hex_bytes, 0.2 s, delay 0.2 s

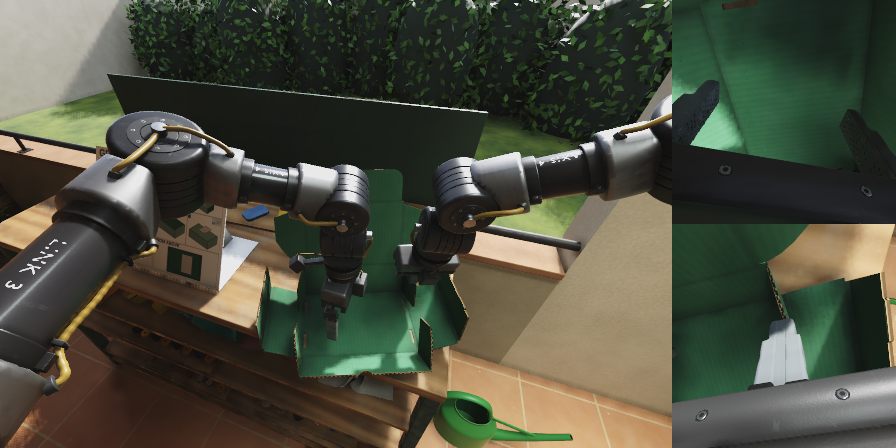R 170 495 425, -1 94 35, 100 0 4, 0. L 12 525 364, 0 100 0, 31 0 95, 110. Base. Head 3 39. Camera 1452, 0 63 78, 100 0 0

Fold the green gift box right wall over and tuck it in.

79480182D800800800FFA91D69C79B8097FC68A000800800800800800
